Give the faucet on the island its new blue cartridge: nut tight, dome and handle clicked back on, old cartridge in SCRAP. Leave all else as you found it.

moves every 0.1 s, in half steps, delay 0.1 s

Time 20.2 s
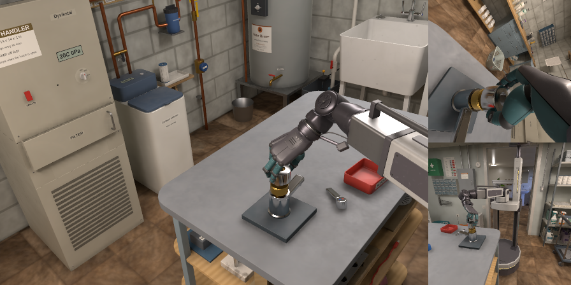C531 R533653465481592534413500451051t516515622i524581623m506580623r492529565l483531556e575609443

R542478477501492502500t501520495m500487497
R567516463501486502500t500519496i499490500
R583544455503478501500t500518496
R586570452503472501500i499491500m500488498
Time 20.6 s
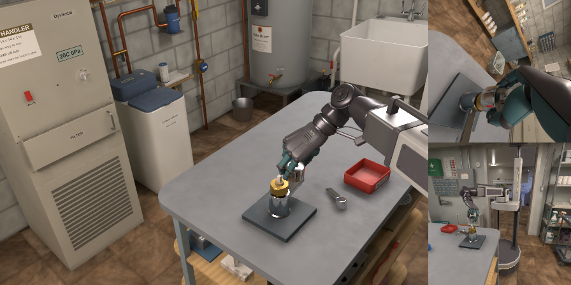C531 R543650459478592533417500444051t516514622i524581623m506580623r492529565l483531556e583604439

R581586456502470499500t500517497
R570600461499470498500m500489498
R558608468498472497500
R542612479498476497500
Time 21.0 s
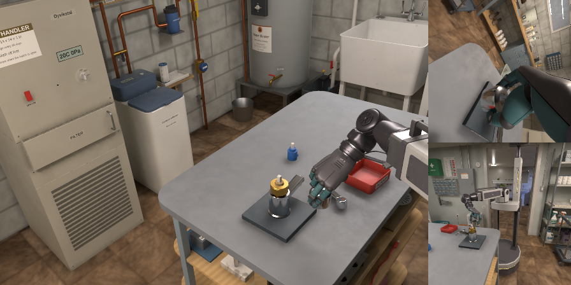C531 R559669450471591529430500428051t516514622i524581623m506580623r492529565l483531556e596618434

R527606487498480497500t501518496i499493499
R513580494498488497500
R504552499t500514498i499495500m500492499
R500524500t500504500i500498501m500497500r500500499
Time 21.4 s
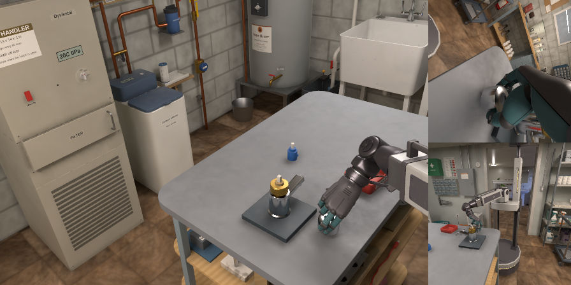C531 R564688447469592525439500421051t516514622i524581623m506580623r492529565l483531556e600635435

R500510500t500499500i500500501m500500499r500500501l501500500
Rt500499500m500500499r499500500l499500500
Rt500499500i500501500m500501500r500500499l499500500
R499500503m500501500r500500499l500500501
Rt500497500i500503500m500503501l501500500
Rm500503500
